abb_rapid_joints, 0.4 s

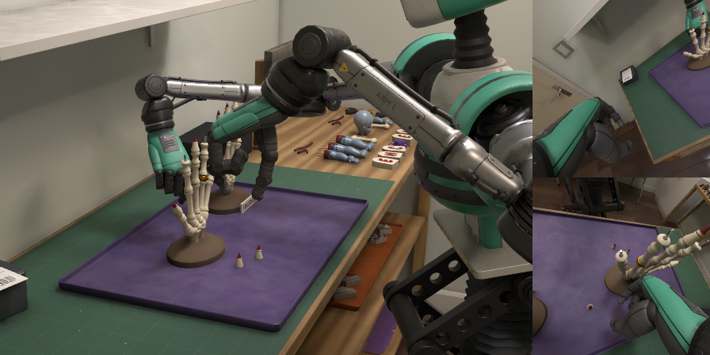R joints 84 36 -64 60 88 -104 -91, 575 -268 100, 4 -34 -94, -44 84 -32, 15, tips 15 25 125, 16 68 126, 7 43 74, -10 40 66, -22 39 60. L joints 69 82 -29 120 91 -82 17, 459 300 304, 0 -1 -100, -94 34 0, 16, tips 15 -25 125, 15 -68 125, 7 -44 74, -10 -41 66, -22 -39 60. Torso joints 194. Base. Camera 489 1299 644, -6 -95 -31, -100 5 3
T_ROB_R: MoveAbsJ [84.0,35.6,-64.1,59.9,88.4,-104.1,-91.0], vmax, fine, tool0;
T_ROB_R: g_MoveTo 15.3;
T_ROB_R: Set_thumb [14.8,25.5,124.8];
T_ROB_R: Set_index [15.5,68.1,125.8];
T_ROB_R: Set_middle [6.6,43.4,73.9];
T_ROB_R: Set_ring [-10.2,40.0,65.8];
T_ROB_R: Set_little [-21.7,38.8,59.5];
T_ROB_L: MoveAbsJ [69.0,81.8,-28.7,119.9,91.0,-82.4,16.7], vmax, fine, tool0;
T_ROB_L: g_MoveTo 16.3;
T_ROB_L: Set_thumb [15.3,-24.8,124.5];
T_ROB_L: Set_index [15.1,-68.4,125.1];
T_ROB_L: Set_middle [6.6,-43.7,74.2];
T_ROB_L: Set_ring [-10.1,-40.6,66.2];
T_ROB_L: Set_little [-21.6,-38.7,59.8];
Set_torso [194.3];
Set_base [0.0,0.0,0.0];

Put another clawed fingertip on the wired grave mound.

T_ROB_R: MoveAbsJ [80.2,39.3,-63.2,57.6,92.3,-109.9,-112.5], vmax, fine, tool0;
T_ROB_R: Set_thumb [15.0,25.8,124.8];
T_ROB_R: Set_index [15.6,67.5,125.8];
T_ROB_R: Set_middle [6.6,43.5,74.1];
T_ROB_R: Set_ring [-10.3,40.0,65.7];
T_ROB_R: Set_little [-21.2,39.3,59.2];
T_ROB_L: g_MoveTo 15.7;
T_ROB_L: Set_thumb [15.4,-24.9,124.5];
T_ROB_L: Set_index [15.0,-67.4,125.1];
T_ROB_L: Set_middle [6.6,-43.4,74.0];
T_ROB_L: Set_ring [-10.2,-40.7,66.3];
T_ROB_L: Set_little [-21.1,-39.2,59.4];
Set_base [0.0,-0.1,0.0];
